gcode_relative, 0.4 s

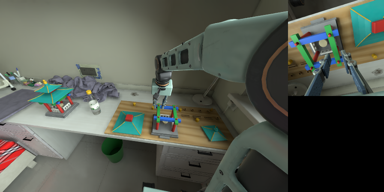R 453 124 194, 21 -1 -98, -1 100 -1, 33. Base. Camera 5 148 589, 80 12 -59, 15 -99 0

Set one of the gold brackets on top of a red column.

G91 G1 X63.8 Y16.1 Z9.1 A0.2 B4.9 C0.0 S40.4
